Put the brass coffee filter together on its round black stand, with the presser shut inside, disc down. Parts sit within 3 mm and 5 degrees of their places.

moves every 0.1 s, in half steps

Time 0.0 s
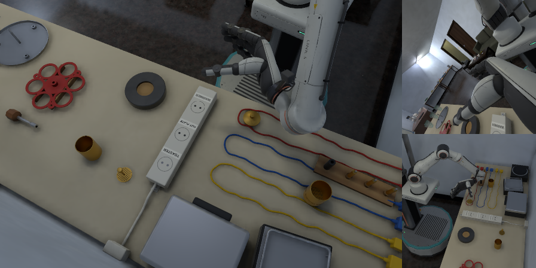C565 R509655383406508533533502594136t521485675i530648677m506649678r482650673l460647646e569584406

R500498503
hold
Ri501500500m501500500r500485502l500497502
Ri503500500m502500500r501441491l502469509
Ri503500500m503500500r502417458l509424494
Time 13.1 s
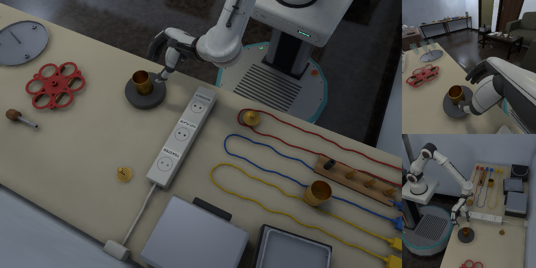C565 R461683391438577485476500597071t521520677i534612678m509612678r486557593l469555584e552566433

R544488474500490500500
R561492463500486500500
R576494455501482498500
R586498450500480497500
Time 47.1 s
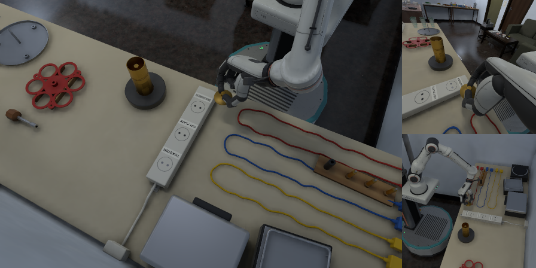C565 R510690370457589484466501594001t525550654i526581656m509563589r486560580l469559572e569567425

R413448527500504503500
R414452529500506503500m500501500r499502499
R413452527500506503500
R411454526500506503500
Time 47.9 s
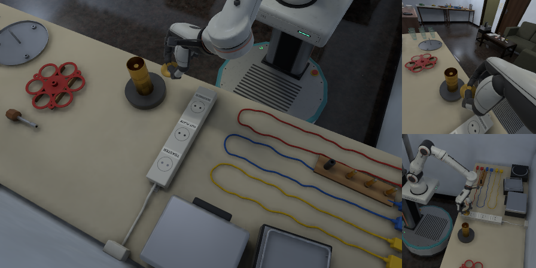C565 R471671381456589486473501596001t525550654i526581656m509564589r486561579l469560572e557563436

R408468529500506503500
R407476528500506503500
R414486526500504503500
R435500520
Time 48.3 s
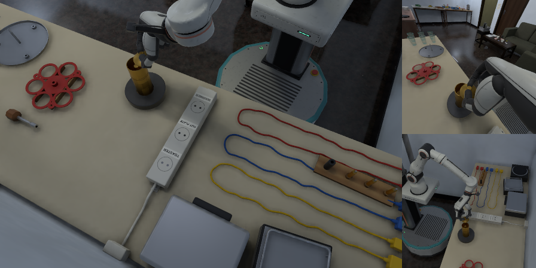C565 R451666387456589488476501597001t525550654i526581656m509564589r485561579l469560572e550565437

R453512515500502503500
R471516509
R486514507500502503500
R495510503
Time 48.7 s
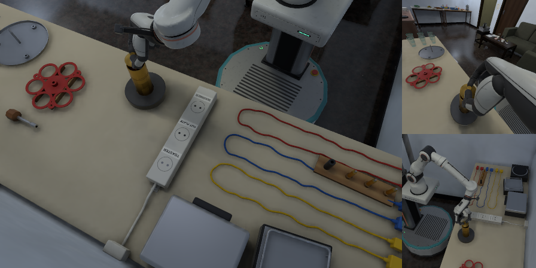C565 R446670389455588489477500597001t525550654i526581656m509564589r485561579l469560572e545567435

R499506502
R502504501
hold
hold
hold
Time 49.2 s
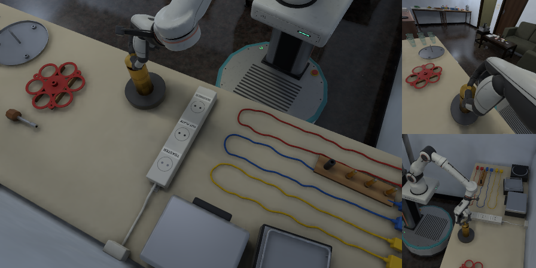C565 R446671389454588489477500597001t525550654i526581656m509564589r485561579l469560572e545568435

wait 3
R502498501
hold
hold
R503500500
R503502500
R503504500
R503506500
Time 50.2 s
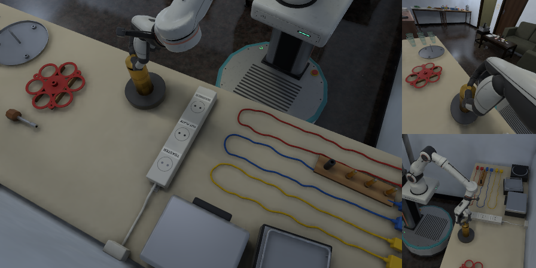C565 R446672388454588489477500597001t525550654i526581656m509564589r485561579l469560572e545568435

R502508501
R500508503
R500504503
hold
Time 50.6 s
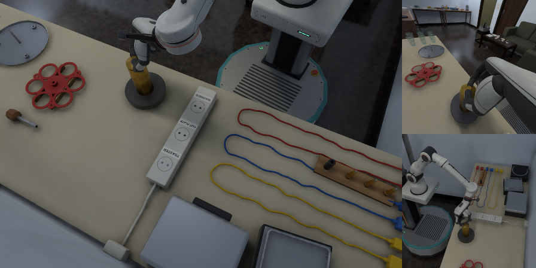C565 R446673388454588489477500597001t525550654i526581656m509564589r485561579l469560572e545569434

R502500501
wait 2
R502502501
R502506501
R502510501
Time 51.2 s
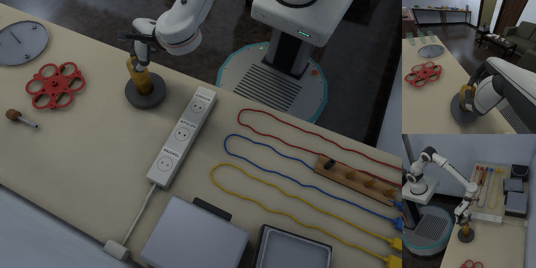C565 R446674388454588489477500597001t525550654i526581656m509564589r485561579l469560572e544569434

R502510501
R503512503
R503516503
R503516503
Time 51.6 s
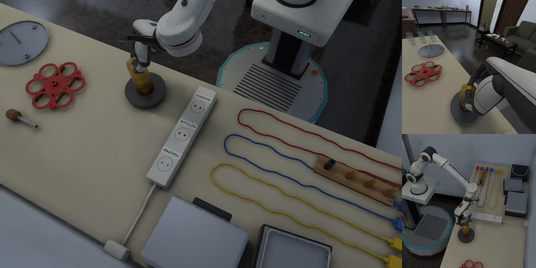C565 R446675388454588489477500597001t525550653i526581655m509564589r485561579l469560572e544569433

R502498501
hold
hold
R500500503
hold
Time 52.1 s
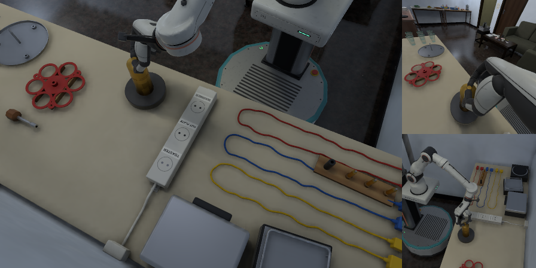C565 R446674388454588489477500597002t525549654i526581656m509564589r485561579l469560572e544569434

hold
R502498501t501504499i501496498
Rt501500500i500499500
R502496501t500499500i500501500
R502494501t500498500i500501500
R503482503t500498500i500502500
R506466502t500497499i500503499
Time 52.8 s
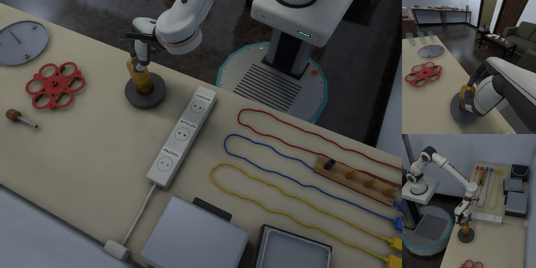C565 R446672388454588489477500597005t525547654i526583656m509564589r485561579l469560572e545568434

R512442505t500495500i499507500m500498506r500497504l501498505
R518426507m500497510r500498504l500498504
R536428510m500497511r500497509l501497508
R555444513t499500501i499501500m499500509r500499506l500499505
